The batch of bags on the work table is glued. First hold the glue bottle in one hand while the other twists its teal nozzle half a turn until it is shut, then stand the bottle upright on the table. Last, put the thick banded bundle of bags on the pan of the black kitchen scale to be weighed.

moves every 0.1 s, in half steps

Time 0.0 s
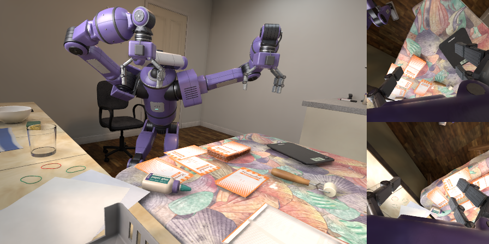C513 R459514457500600500600500495128e384475486 L588511482500600500600500495128e597488557

hold
E498490
E493465
L500500500 E487434
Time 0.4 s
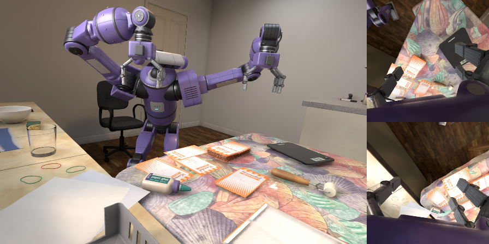C513 R459514457500600500600500495128e384475486 L588511482500600500600500495128e597488557

E483410
E482404
E485419
E490449
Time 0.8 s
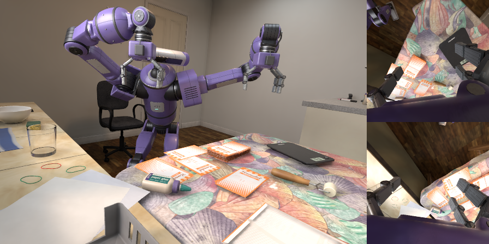C513 R459514457500600500600500495128e384475486 L588512482500600500600500495128e597488557

hold
hold
hold
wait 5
L500502500
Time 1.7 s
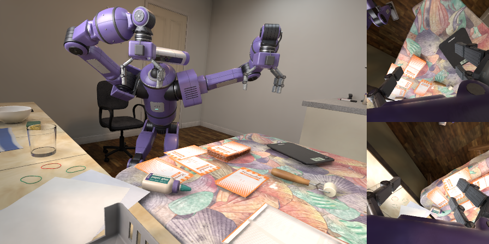C513 R459514457500600500600500495128e384475486 L588512482500600500600500495128e597488557

L500504497499502502500
L501506496e503510502
L502508497497502500500e504512501
L501510496496502502500e503510502
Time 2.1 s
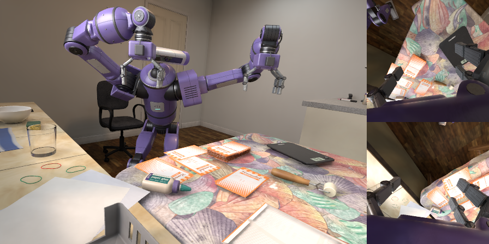C513 R459514457500600500600500495128e384474486 L588513481499600498600501494128e598489557

L499512494498504503500e503512502
L499514492495504503500e504514501
L500516490495504503500e506516502
L500518490495506503500e506518499
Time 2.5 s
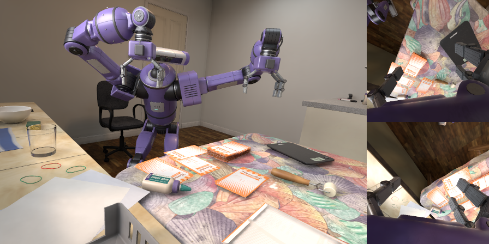C513 R459514457500600500600500495128e384474486 L588516480497600495600503491128e599492557

L497520488495506503500e504516501
L496520486493506505500e506520499
L495522483492508504500e507526498
L495524481492510504500e505524497
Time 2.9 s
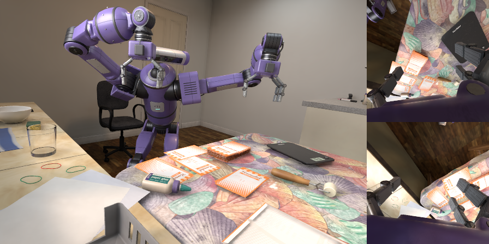C513 R459514457500600500600500495128e384474486 L587521476493599490599505485128e600497557

L491524480493510505500e505524497
L487524477491510505500e505524494
L487524474491510505500e505528494
L486526473491510505500e505530491
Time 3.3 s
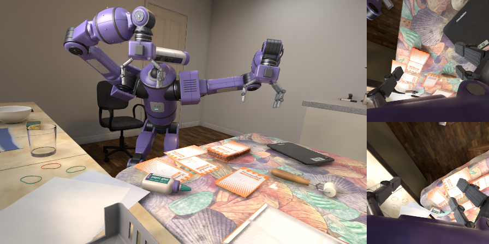C513 R459514457500600500600500495128e384475486 L585526471488598485597508477128e601503556

L481526469491512505500e504530488
L478526470489514504500e504532485
L475524467489514504500e503528487
L473522466489514504500e501524483
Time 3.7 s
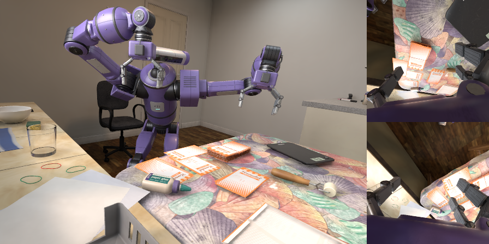C513 R459514457500600500600500495128e383474486 L580532464483596479594509466128e602509553

L470520463489514504500e501526480
L467518461488514506500e501528480
L464516461486514504500e499524479
L463516463488516503500e499524476
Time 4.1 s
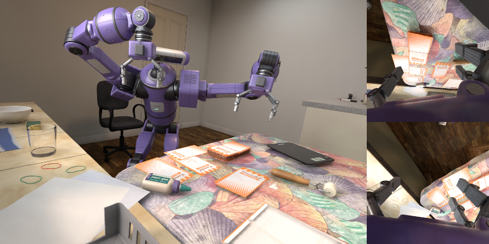C513 R459514457500600500600500495128e384475486 L573536456477593473589509455128e602514548

L462514462488516503500e499524476
L459510462486516502500e497518472
L457508464486516502500e497518472
L456504462488516503500e495514471
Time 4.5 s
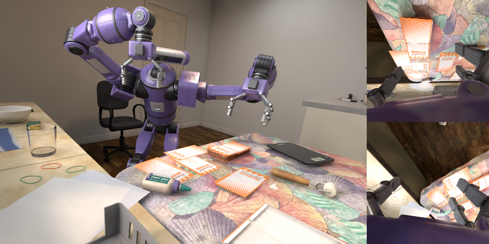C513 R459514457500600500600500495128e384474486 L563539447472590467582505443128e601518541

L455502464489516501500e495512471
Re500504497 L455500467487516500500e494514472
Re500502497 L455498467486514502500e493512474
Re500504497 L455496469487514500500e493508474
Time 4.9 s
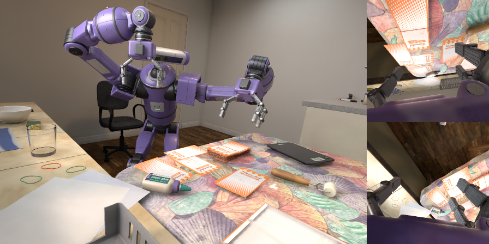C513 R459514457500600500600500495128e384475486 L553539440468587463575499433128e599520535

Re500496503 L458498472487514500500e490508474
L460494470487514500500e492504475
L462492474488514498500e491504473
L462490477488512498500e492502475
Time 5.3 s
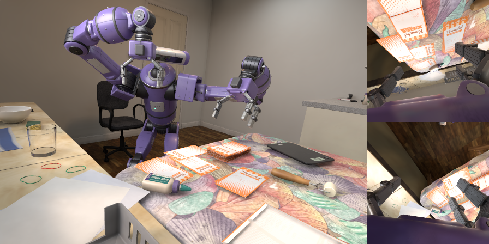C513 R460514457500600500600500495128e384475486 L544537433464584459566492426128e597520529

L462492480490512500500e494502482
L467488481488512498500e492496481
L468490485490510500500
L471492485490508500500
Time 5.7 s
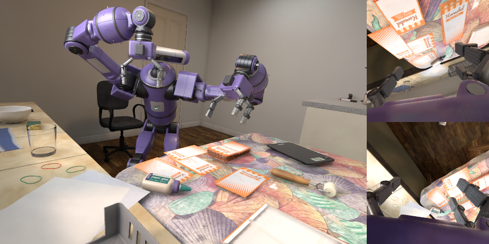C513 R459514457500600500600500495128e384474486 L536535429462581456560486421128e596519524

L474494484491508498500
L476492488493508499500
L479490491496506499500e496494489
L483492492496504499500e498488496
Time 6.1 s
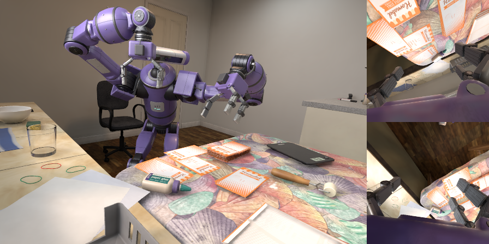C513 R459514457500600500600500495128e384475486 L531534427460579454555481419128e594519521

L488494493496504499500e498494496
L489494494496504499500e498498496
L492498497497502500500e500498500
L494496498497502500500
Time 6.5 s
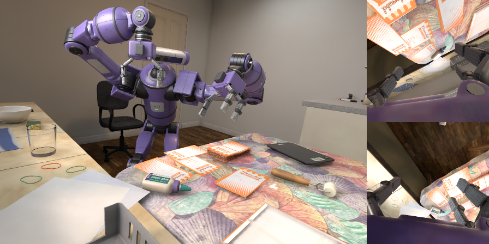C513 R459514457500600500600500495128e384474486 L528532425459578453553478418128e594518520

hold
hold
hold
L485510478502510494462e479532453
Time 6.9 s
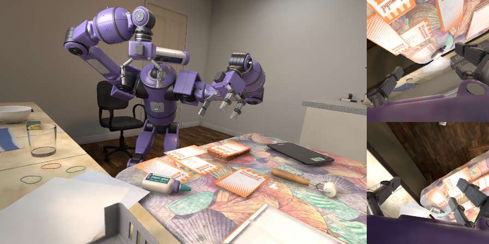C513 R459514457500600500600500495128e384475486 L528532425459578453552477418128e594518520

L465518454504520488500
L448526433507526482500
L441528427506532479500
L434530422507534478500
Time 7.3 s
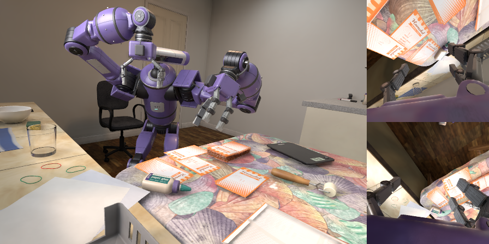C513 R460514457500600500600500495128e384475486 L518537412460585465532476408094e580527497

L432532418507534478500
L434532416506536477500
L435532418506536477500
L439532423505534481500
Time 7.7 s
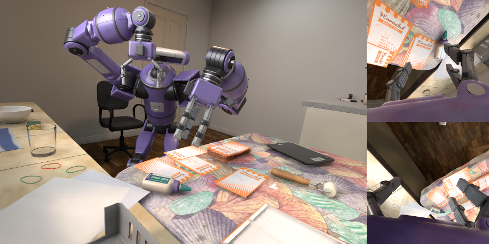C513 R459514457500600500600500495128e384475486 L504544394468593481501480402090e553524475

L444532429505530484500
L454528443504526485500
L464522456503520490500
L481514472501512493500
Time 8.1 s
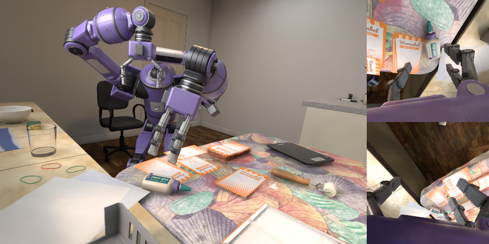C513 R459514457500600500600500495128e384475486 L493550381474596492479487403090e525515465

L494506488
hold
hold
hold
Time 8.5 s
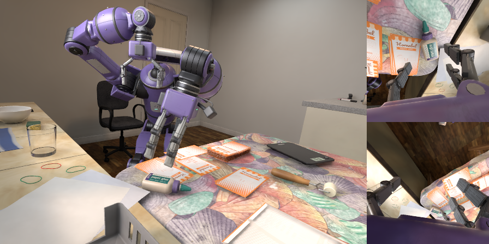C513 R459514457500600500600500495128e384475486 L492551380475597492476486404090e521513465

hold
R500500500 L501528493502500501500
L502556488503500500500
L500566487
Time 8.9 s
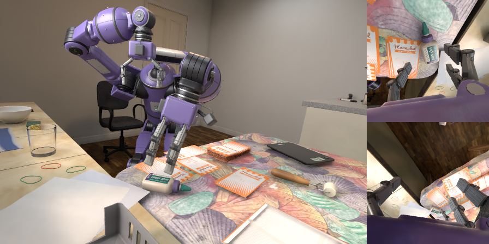C513 R459514457500600500600500495128e384475486 L492557379475597493477487404090e518514465

L499558489
L499546494500498500500
L500534497
L501518498500500500500
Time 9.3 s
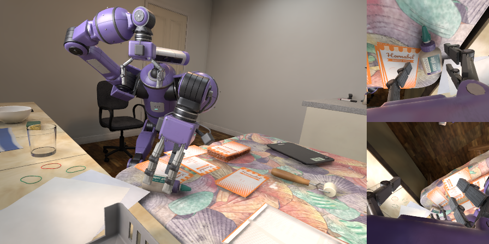C513 R459514457500600500600500495128e384475486 L492568377475597494477488403090e516519464

L501504498
hold
hold
R500500500500500500460 L500502500500500500462
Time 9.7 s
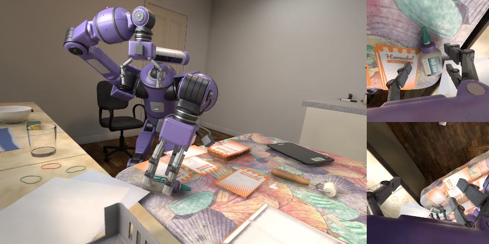C513 R459514457500600500600500495128e384475486 L492568377475597494477488403090e515518464

R500500500500500500460
R500500500500500500460
hold
hold
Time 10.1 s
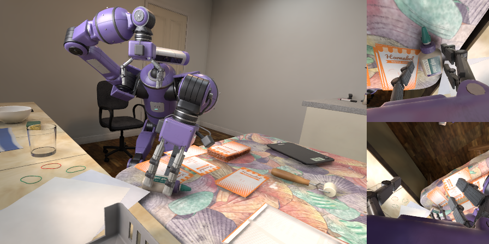C513 R459514457500600500600500495121e383475486 L492569377475597494477488403068e515519464

R500500500500500500460
R500500500500500500460
R500500500500500500460
R500500500500500500460 L500500500500500500496
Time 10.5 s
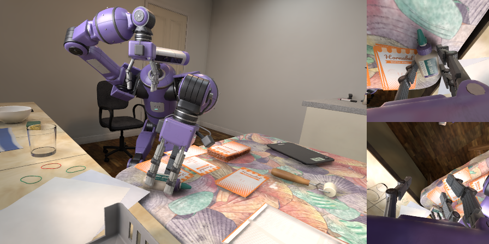C513 R459514457500600500600500495079e383475486 L492569377475597494477488403055e515519464

R500500500500500500460
R500500500500500500472
hold
hold
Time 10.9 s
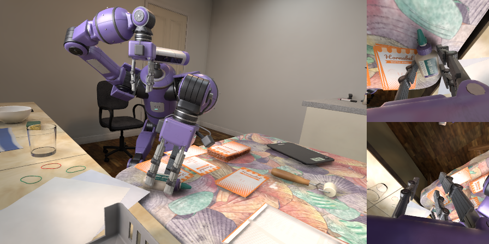C513 R459514457500600500600500495046e383475486 L492569377475597494477488403055e515519464

hold
hold
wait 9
L500494500
L501466511
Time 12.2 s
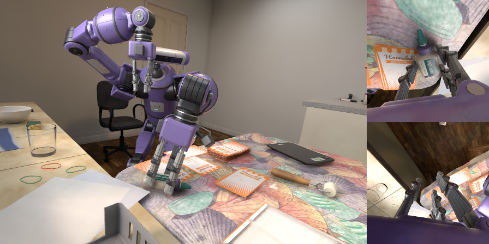C513 R459514457500600500600500495034e383475486 L492568377475597494477488403054e515518464

L503440522496502499500
L506446528487510497500e590516513
L504466527479518494500
L502478527475522493500
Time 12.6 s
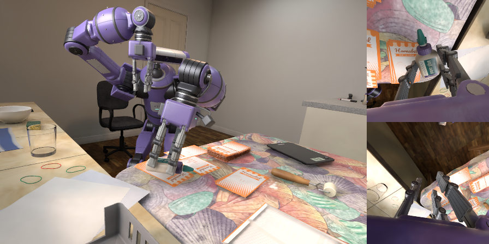C513 R459514457500600500600500495034e383475486 L493558382478597486470479407054e533522467

L503484528466528491500
L506490531458536489500
L507494533453538488500
R501500498 L505492532452538487500
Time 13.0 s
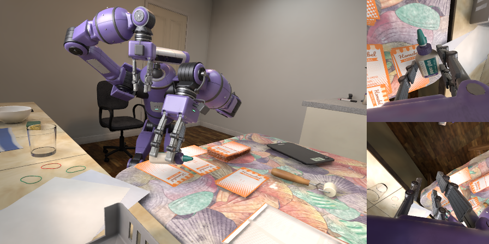C513 R459514457500600500600500495034e383475486 L494555389480590461446456428054e554529476

R511500486498512499500 L504492534453540485500
R525500469497526498500 L504492534453540485500
R535500456497536495500 L505494532451536481500
R539500452495542493500 L505494532452532477500
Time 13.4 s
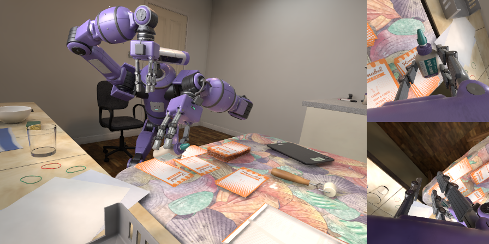C513 R464514451502600499597498478034e388474485 L495553396476572435424445466054e571533489

R540500447495546493500 L504492534454526468500
R544498445493548492500e545490492 L505492535453518463500
R546500442493548492500e548488495 L507494533453514463500
R546500442492548494500 L507492533454514461500
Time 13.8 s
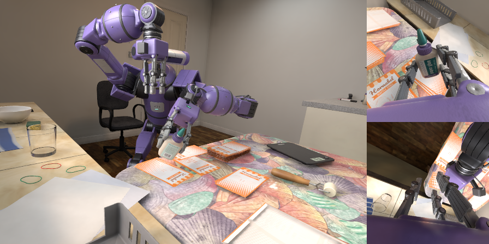C513 R474514439506600494583492445034e399473482 L496552404481551416408461498054e580533498

R545502441493550492500 L505492532453514460500
R543506442493550492500 L505492532453514460500
R540512447493546492500 L505492529456512462500
R537516453495542491500 L504490527459510468500
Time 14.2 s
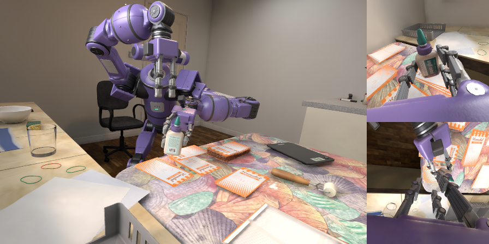C513 R483516426507599487556486419034e411474480 L497550411483524404402494516054e585535505

R531520458495538491500 L503492522467508474500
R527522463496534492500 L501494518475506480500
R522520469498528493500 L501498511484504488500
R518518474497524495500
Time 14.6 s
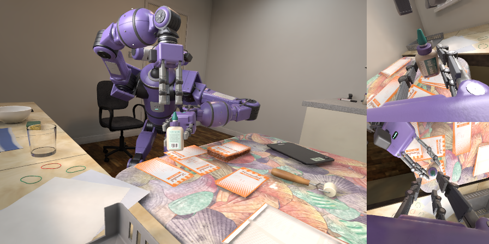C513 R490520418509598484532481407034e418477479 L498549415480508402403513521054e587537509

R511512483498514496500
R504504495498504499500
R500498500 L500498500
R500498500498500499500
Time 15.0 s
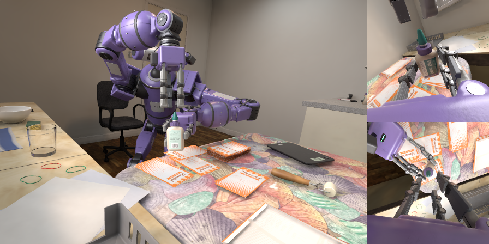C513 R491521416509598482526480405034e420477478 L498549415480507402403513521054e587537509

hold
R500502500 L500500500500500500492
R503520500
R505546494
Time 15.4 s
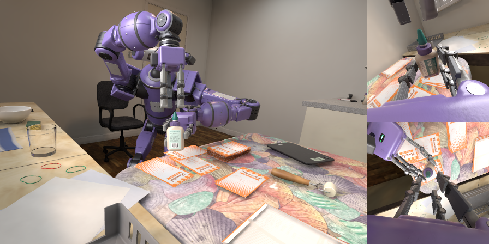C513 R491523416510598481525479405034e420478478 L498549416480507402403513521054e587537509

R505552491
R505542494499500502500
R502522497
hold
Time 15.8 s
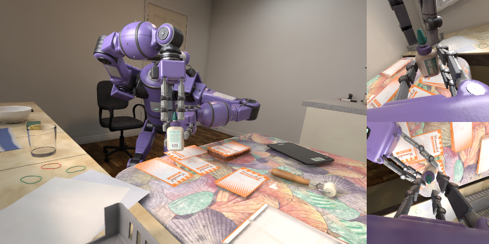C513 R492532414509598481526479406034e419482476 L498549415480508402403513521054e587537509

L498500499500500500504
hold
hold
hold
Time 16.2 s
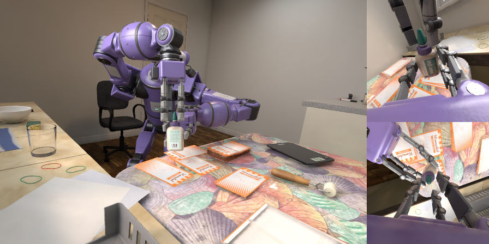C513 R492532414509598481525479406034e419482476 L498549415480508402403513521054e587537509

hold
hold
R500500500500500500466
hold
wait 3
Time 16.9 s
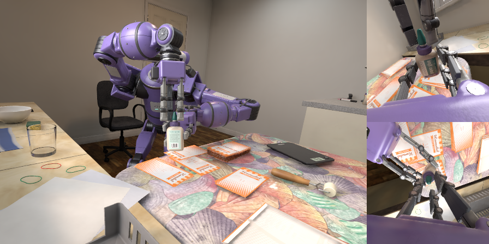C513 R492532414509598481525479406016e419482476 L498549415480508402403513521054e587537509

hold
hold
hold
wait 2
R500500503501514496500
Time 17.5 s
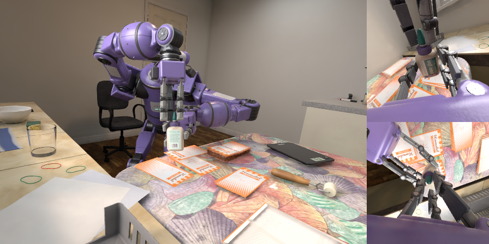C513 R492532414509598481525479405015e419482476 L498549415481508402403513520054e587537509

R499500504503530492500e493490505
R501500506505546491500
R501500508504560488500
R501502508506566487500
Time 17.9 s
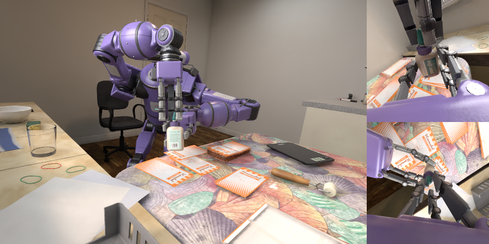C513 R492532416509598481490481402015e418480477 L498549415480507402403513521054e587537509

R502502507507568485500 L500500500
R505502507507568485500
R505502507506566487500
R505500507506566487500
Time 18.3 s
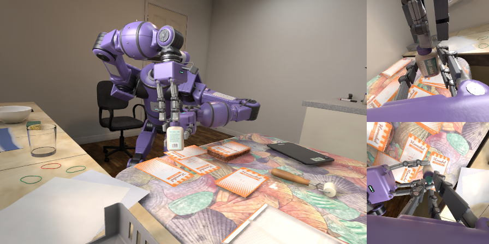C513 R493533417509598481441490420015e418479478 L498549415480507402403513521054e587537509

R505500507506566487500e500500500
R506500505506566487500e501502498
R508502503507568485500
R508500503507568485500
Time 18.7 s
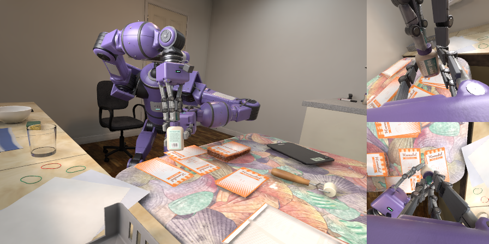C513 R494533418509598481408501460015e419478478 L498549415480507402403513521054e587537509

R508500503506566487500
R509500502506566487500e507500501
R510500500506568487500e505510497
R508500499507568485500e507504498
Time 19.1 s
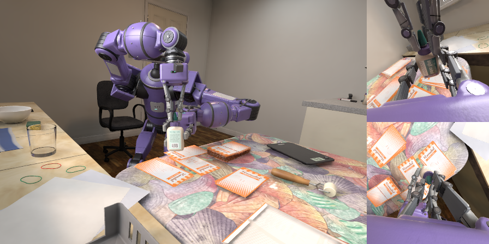C513 R496533418509598480401511511015e421479478 L498549415480507402403513521054e587537509

R508498499507566485500
R508500499507566485500
R508498496507566485500
R507498495507568485500
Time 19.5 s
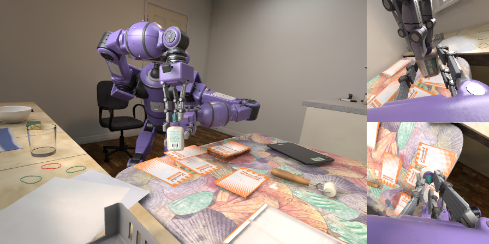C513 R497533418509598481421519559015e423478478 L498549415480507402403514520054e587537509

R507498495506568487500
R507500495506566487500
R505500494506564487500 L500500500
R502498494504550488500
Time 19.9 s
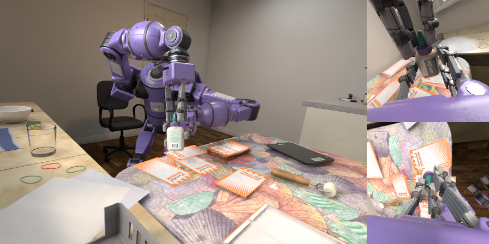C513 R499533416509598481463521591015e426477479 L498549415480507402403513520054e587537509

R502498497502534491500
R501498498499518494500
hold
hold
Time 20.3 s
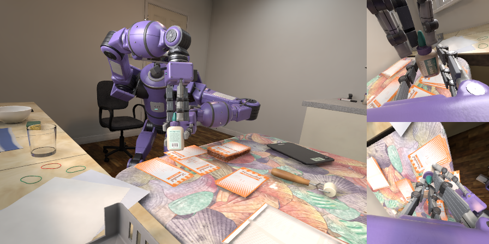C513 R499533416509598481479521595015e426477479 L498549415480507402403514521054e587537509

hold
R500500500500500500540
R500500500500500500540
R500500500500502500540
R500500500501502498540
R500500500498500499540
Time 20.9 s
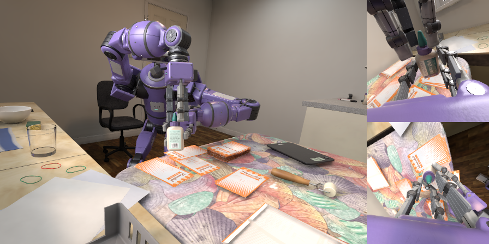C513 R499533416509598481479520596037e426477479 L498549415480508402403513521054e587537509

R500500500498500499540
R500500500500500500523
hold
R500500500
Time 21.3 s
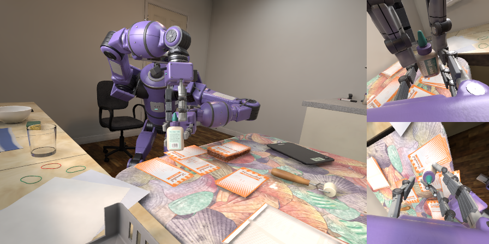C513 R499533416509598481479521595070e426477479 L498549415480508402403513521054e587537509

hold
R499492502
R499478504
R494458511e493492502
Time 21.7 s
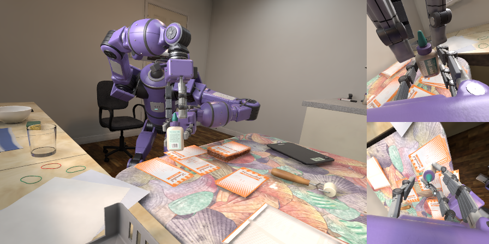C513 R499529417509598481479521595070e426476480 L498549415480508402403513521054e587537509

R488442516e483498499
R466446527e457498496
R436462541e419494499
R413474551e392502501 L507500488502498501500
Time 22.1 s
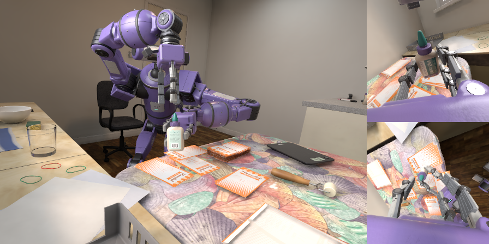C513 R488519424509598480479522595070e415475480 L498549415480508402403513521054e587537509

R404484556e384508507 L519502467506496502500
R404490556 L533506442509494505500
R408492554 L543508424512492507500
R419494550 L550508412514490508500e489488481
